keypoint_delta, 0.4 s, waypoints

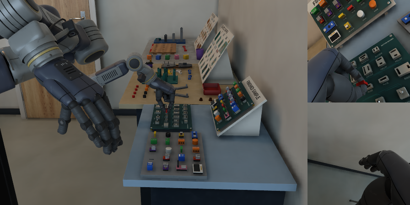R -123 257 486, 0 100 0, 90 0 -45, 96, tips 15 -12 123, 21 106 124, 4 106 125, -13 107 122, -28 104 102. L 41 509 1168, 5 100 0, -100 5 0, 0, tips 15 -38 124, 16 -53 125, 6 -45 63, -10 -42 56, -22 -42 51. Base. Camera 1355, -1 38 93, 100 3 0

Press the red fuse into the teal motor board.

R500500500 L499508498503500503503499505t502489496i502510497m500500500r500500500l501500500 B500500500
